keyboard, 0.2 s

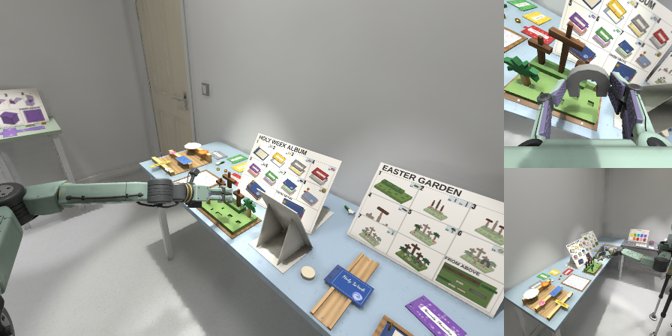R -103 496 736, 63 45 63, 78 -37 -51, 71. Base. Camera 1439, 1 46 89, 100 -2 0

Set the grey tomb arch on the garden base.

> d6 f12 s5 i6 e4 j4 x9
